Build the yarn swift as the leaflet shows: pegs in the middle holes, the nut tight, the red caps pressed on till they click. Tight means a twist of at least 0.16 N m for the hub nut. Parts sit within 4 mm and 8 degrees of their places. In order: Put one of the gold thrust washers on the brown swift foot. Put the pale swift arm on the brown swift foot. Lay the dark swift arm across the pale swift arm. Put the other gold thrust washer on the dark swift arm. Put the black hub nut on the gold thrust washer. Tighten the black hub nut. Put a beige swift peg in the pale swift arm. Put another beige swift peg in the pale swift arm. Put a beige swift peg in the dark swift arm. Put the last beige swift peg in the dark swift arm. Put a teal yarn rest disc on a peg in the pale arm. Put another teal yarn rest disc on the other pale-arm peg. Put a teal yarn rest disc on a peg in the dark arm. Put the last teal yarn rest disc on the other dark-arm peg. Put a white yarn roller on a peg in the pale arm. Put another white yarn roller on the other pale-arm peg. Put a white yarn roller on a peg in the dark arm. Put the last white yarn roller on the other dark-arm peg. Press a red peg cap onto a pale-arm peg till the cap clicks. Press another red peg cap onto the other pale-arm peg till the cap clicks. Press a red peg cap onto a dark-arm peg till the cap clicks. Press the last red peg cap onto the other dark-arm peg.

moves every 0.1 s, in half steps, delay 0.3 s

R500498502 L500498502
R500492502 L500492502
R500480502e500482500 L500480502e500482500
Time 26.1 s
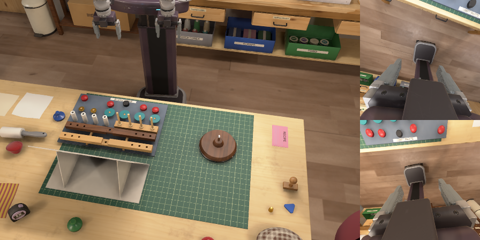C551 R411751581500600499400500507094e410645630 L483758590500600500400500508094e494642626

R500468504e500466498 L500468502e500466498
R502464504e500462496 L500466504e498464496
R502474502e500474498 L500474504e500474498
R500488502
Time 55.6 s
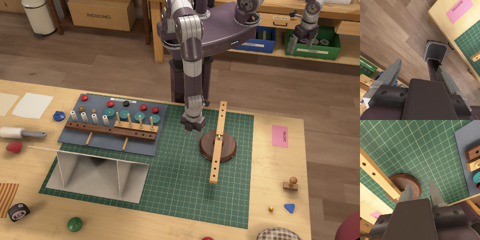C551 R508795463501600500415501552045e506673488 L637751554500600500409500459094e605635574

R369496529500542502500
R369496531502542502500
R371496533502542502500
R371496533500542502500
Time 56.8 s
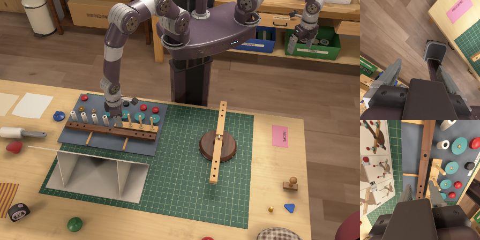C551 R425792483501600499493501600045e448672504 L637751554500600500409500459094e605635574

R448538517500518504500
R472540509500510502500
R490536504500504502500
R498526502500502502500
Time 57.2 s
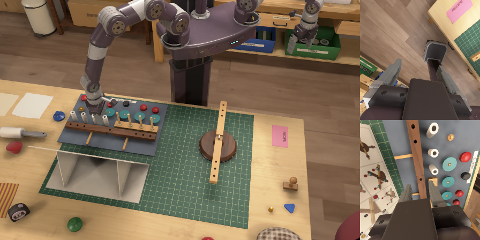C551 R405797489501600500515500599045e437680510 L637751555500600500409500459094e605635574

R500516502
hold
hold
hold
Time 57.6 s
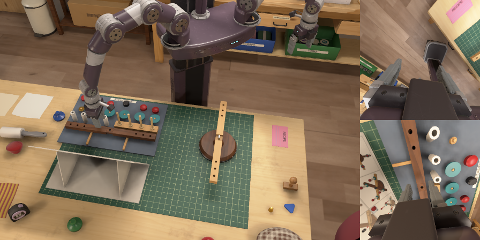C551 R403804490501600500518500598045e433687510 L637751554500600500409500459094e605635574

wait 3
R504498500
hold
R504498502
hold
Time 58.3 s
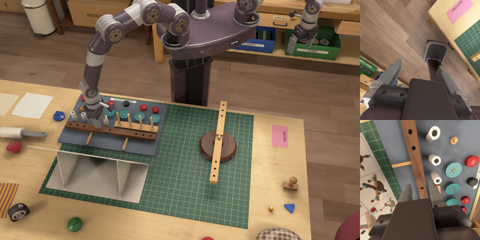C551 R403804490500600500518500598045e433688510 L637751554500600500409500459094e605635574

hold
R500504502
R500512502
R500526502
R500538502
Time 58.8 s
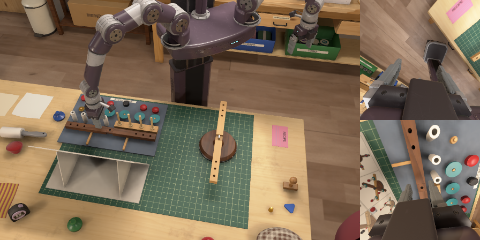C551 R403804490500600500518500598045e433688510 L637751554500600500409500459094e605635574

R500544502
R500542502
R500534502
R500526502
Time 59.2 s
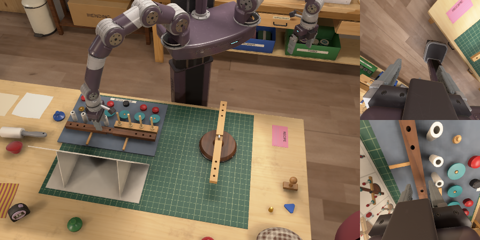C551 R403810490500600500518500598045e432693509 L637751555500600500409500459094e605635574

R502518502
R502510502500500502460
R502502502500500500460
R502500502500500500460
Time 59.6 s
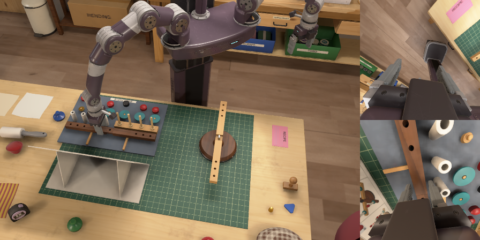C551 R402818490500600500518500598045e431701509 L637751554500600500409500459094e605635574

R502498502500500500490
R502498502500500500490
R502490502500500500490
R502480502
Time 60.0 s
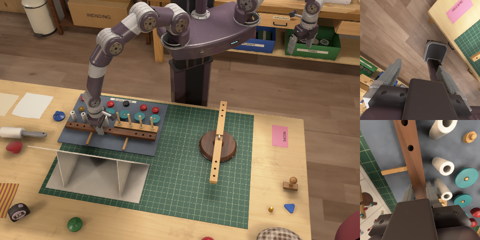C551 R402820490500600500518500598032e431702509 L637751554500600500409500459094e605635574

R504460500
R508444498
R524428493
R544422483
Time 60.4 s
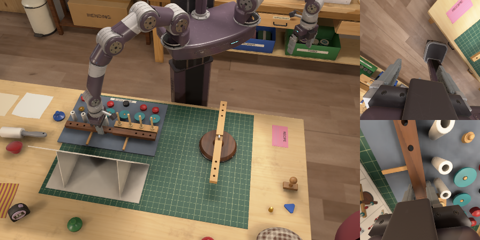C551 R402818490500600500518500598032e431700509 L637751554500600500409500459094e605635574

R573432472
R597448463
R613464459
R621476457
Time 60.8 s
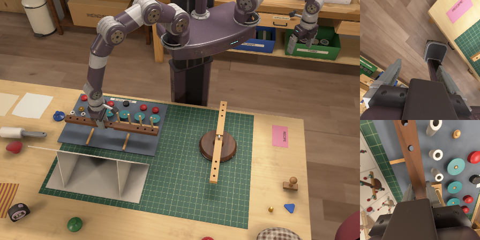C551 R407805488499600500519500598032e436687508 L637751555500600500409500459094e605635574

R625482461
R625482465
R625482469
R627482473
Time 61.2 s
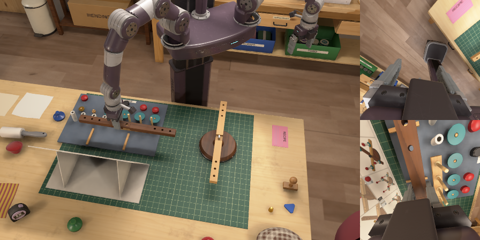C551 R430796479499600500519500598032e450676501 L637751554500600500409500459094e605635574

R627482479500498498500
R627482481
R626484485
R626484489
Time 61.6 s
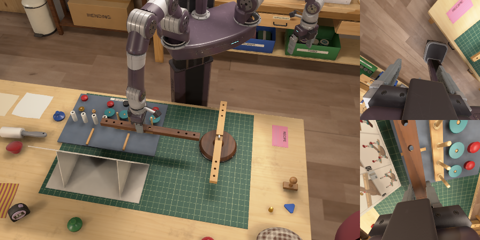C551 R457793472499600500519500598032e468671494 L637751554500600500409500459094e605635574

R628482493
R628482499
R630482503
R628484505
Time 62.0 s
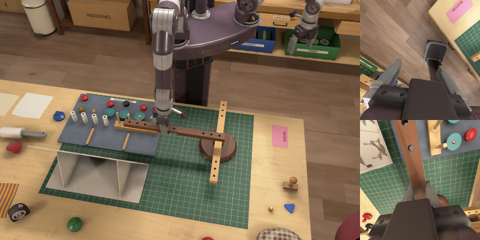C551 R484790468499600500518500598032e487667491 L637751554500600500409500459094e605635574

R620488507500498498500
R608494509
R588504506
R566516506
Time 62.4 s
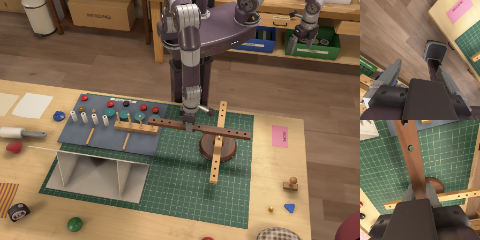C551 R511787468499600500518500598032e506665494 L637751554500600500409500459094e605635574

R540526505
R518528502
R504522502
R500514500
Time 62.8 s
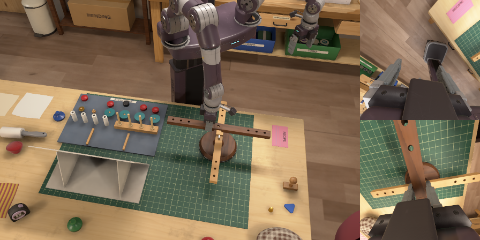C551 R531788470499600500517500598032e519668496 L638751555500600500409500459094e605635574

R498506502
hold
hold
hold
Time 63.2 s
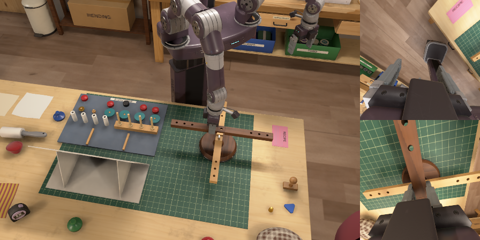C551 R533793470500600500517500598032e521672494 L637751554500600500409500459094e605635574

hold
R496498502
hold
hold
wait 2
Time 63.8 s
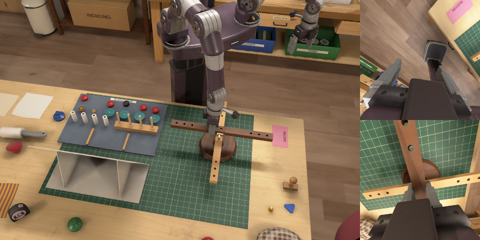C551 R533794470500600500517500598032e521672494 L638751554500600500409500459094e605635574

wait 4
R498506500
R496516500
R494526500
R496530502498502498500
R498526502
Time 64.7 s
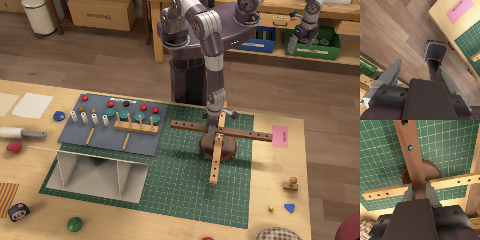C551 R533796470500600501517500598032e521674493 L638751555500600500409500459094e605635574

R498522502
R498520500
R498520502
R498514502
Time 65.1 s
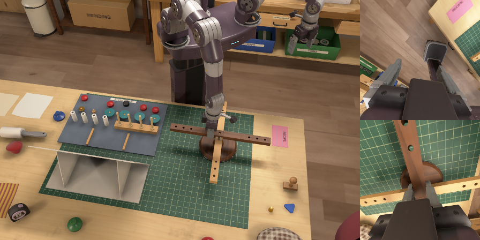C551 R532801469500600500518500598032e522678492 L638751554500600500409500459094e605635574

R500510502
R500504502500500500500
R498500502
hold
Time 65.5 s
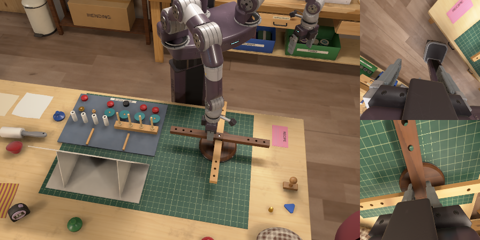C551 R532806469500600500518500598032e522682490 L638751554500600500409500459094e605635574

hold
R498506502
R498512502
R498516500
R498514500500500500513
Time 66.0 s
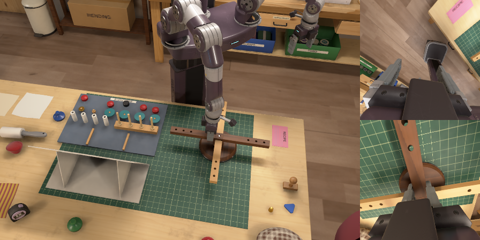C551 R532806470500600500518500598032e523683490 L638751555500600500409500459094e605635574

R500508500
hold
R498498502
R498496502
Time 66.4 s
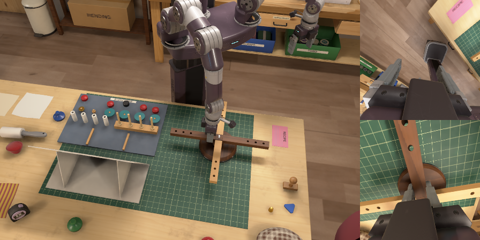C551 R532809470500600500518500598033e523686489 L638751554500600500409500459094e605635574

R498490502
R496482500
R486468500500496500500
R472460499500494500500
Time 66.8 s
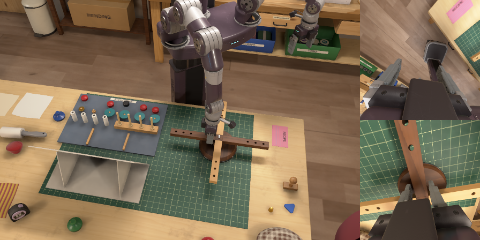C551 R532809470500600500518500598045e523686489 L637751555500600500409500459094e605635574

R446462497500488500500
R420470494500482500500
R398480491500476500500
R382488489500472500500
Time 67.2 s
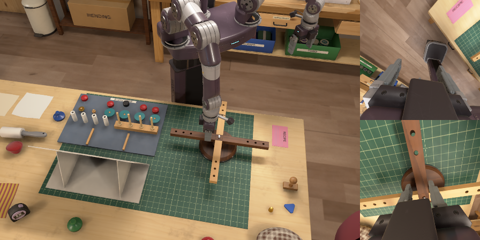C551 R526802469500600500513500599045e518678490 L638751555500600500409500459094e605635574

R374494489502470502500
R372498493502470502500
R372498497500468502500
R372498503500468502500
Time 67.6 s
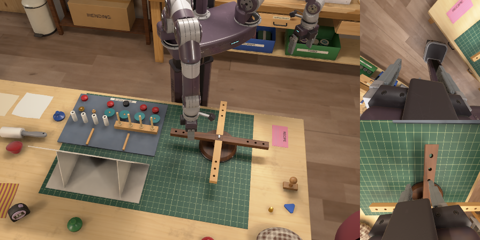C551 R506799467501600500496500600045e505675488 L637751554500600500409500459094e605635574

R370498509500468502500
R372498513500468500500
R371498519500466500500
R373500527500466502500
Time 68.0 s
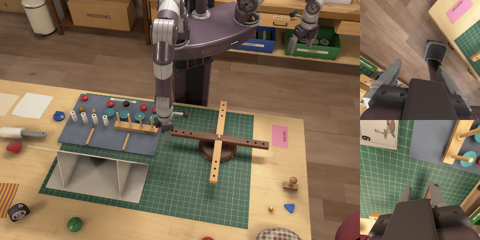C551 R478799466501600500473500596045e484675487 L637751554500600500409500459094e605635574

R377500533500468504500
R377498539500468502500
R379498545500466502500
R383498553500466502500
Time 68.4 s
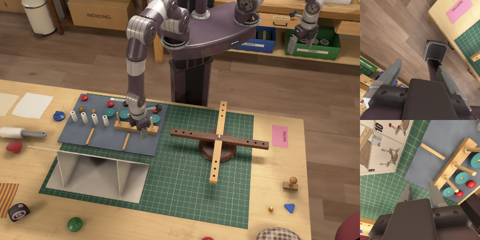C551 R451799470501600500450501586045e465676492 L637751554500600500409500459094e605635574

R384498559500466502500
R388498563500468502500
R392498569500468502500
R394498575500468502500
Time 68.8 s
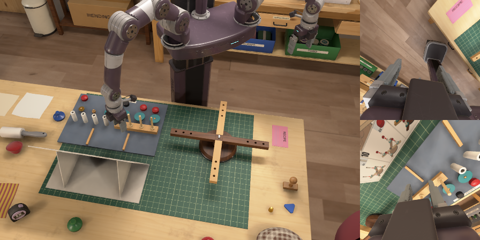C551 R425798480501600500430501571045e448678501 L637751554500600500409500459094e605635574

R398498579500468502500
R402498581500468502500
R406500586502470502500
R410502588502472502500
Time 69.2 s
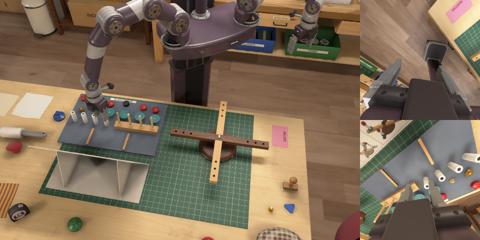C551 R402798495501600499415501552045e434681513 L637751554500600500409500459094e605635574

R418504582500472502500
R426510572500474502500
R440516558502480504500
R455522545502486504500
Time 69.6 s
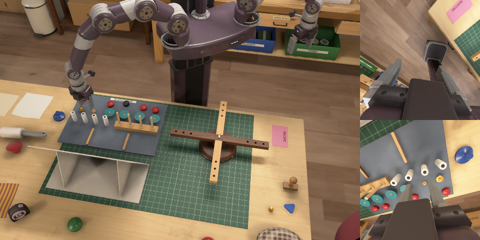C551 R382798513501600499405501532045e424686526 L637751555500600500409500459094e605635574

R473526527500492502500
R490530512
R498524504
R502514500
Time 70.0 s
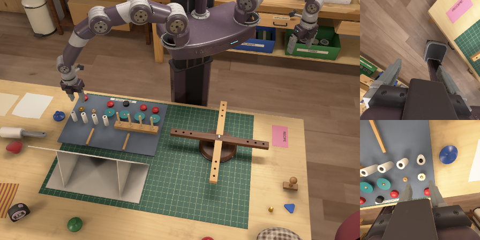C551 R370802524501600500402501519045e418695534 L637750555500600500409500459094e605635574

R502506500
hold
hold
hold
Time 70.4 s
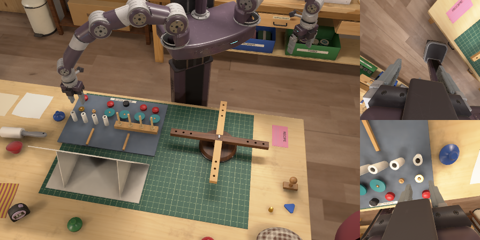C551 R369807525500600500402500518045e417701535 L637751555500600500409500459094e605635574

hold
hold
R506496498
hold
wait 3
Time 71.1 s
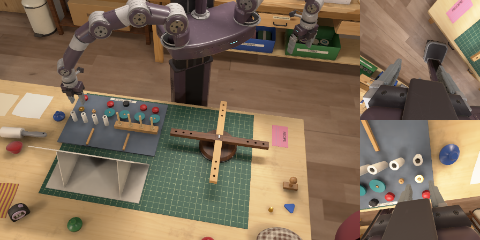C551 R369807525500600500402500518045e417701535 L637751555500600500409500459094e605635574

R502506500
R502518500500498500500
R504534500
R504544502
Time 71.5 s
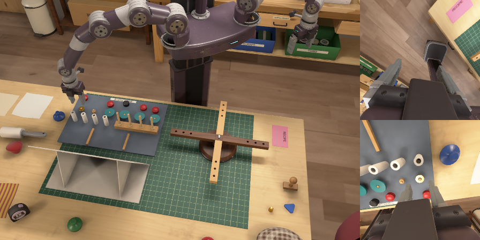C551 R370807525500600500402500518045e417700535 L637751555500600500409500459094e605635574

R502542502
R502536500
R502524500
R502514500500500502493
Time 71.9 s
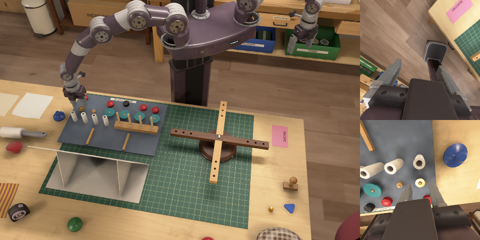C551 R370815525501600500401501517045e417707535 L637751555500600500409500459094e605635574

R502506500
hold
R502498500500500500493
hold
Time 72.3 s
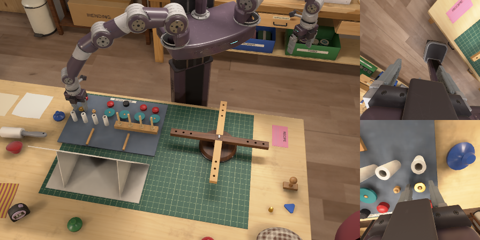C551 R370821525500600500401500517038e417713535 L637751555500600500409500459094e605635574

R502498500500500500493
hold
hold
R502496502
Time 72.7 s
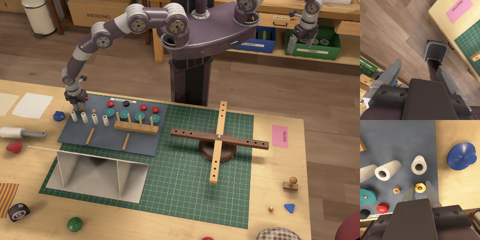C551 R370821525500600500401500517030e417714535 L637751555500600500409500459094e605635574

R502488502500500500493
R502478500
R508460496
R514444488
R535438471
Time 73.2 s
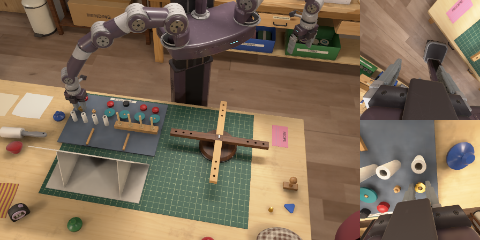C551 R370819525500600500401500517029e417713535 L637751555500600500409500459094e605635574

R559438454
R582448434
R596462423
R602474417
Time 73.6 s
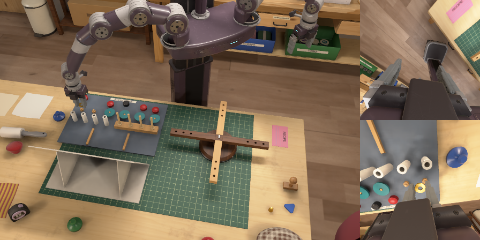C551 R375808521499600500401499517029e418701533 L637751555500600500409500459094e605635574

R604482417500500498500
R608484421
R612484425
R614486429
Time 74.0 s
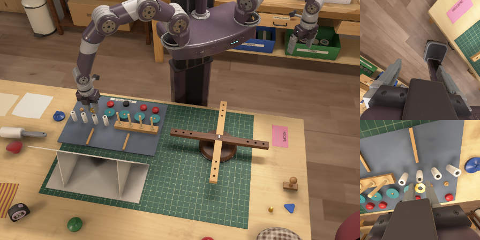C551 R395801504499600500402499517029e427686521 L637751555500600500409500459094e605635574

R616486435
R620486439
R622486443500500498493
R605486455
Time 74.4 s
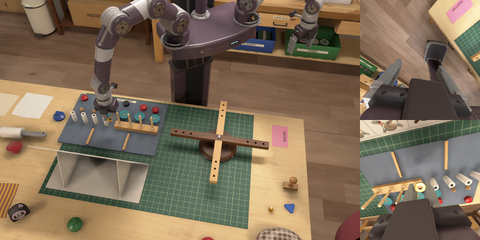C551 R418798488499600500402499517030e440679508 L637751554500600500409500459094e605635574

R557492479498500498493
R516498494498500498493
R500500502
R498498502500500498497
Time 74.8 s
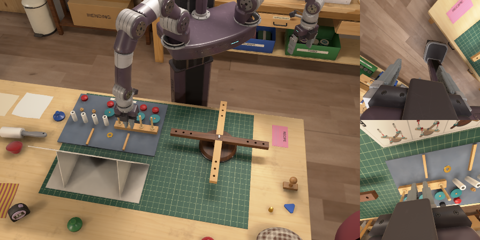C551 R441796477499600501402499517014e455674498 L637751554500600500409500459094e605635574

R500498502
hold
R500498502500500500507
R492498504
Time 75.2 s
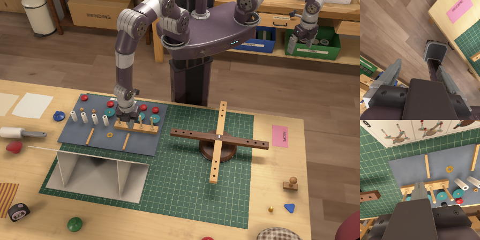C551 R441796477500600500402500518001e456674498 L637751555500600500409500459094e605635574

R482500506500500500517
R466504511
R448506515498500500518
R429508520
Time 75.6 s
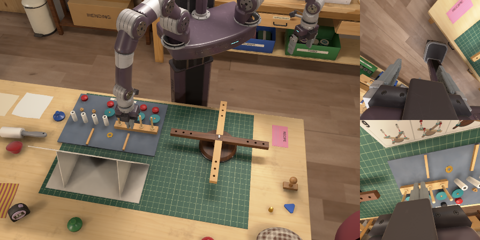C551 R440796477500600500402500518019e456674498 L637751554500600500409500459094e605635574

R417508524500500502503
R417508524
R425512522
R446522517
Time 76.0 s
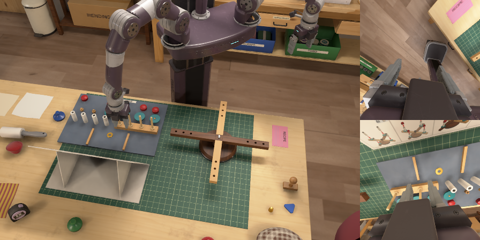C551 R428798480501600500402501518044e449677501 L637751554500600500409500459094e605635574

R466534511
R484536506
R496532502
R500522500
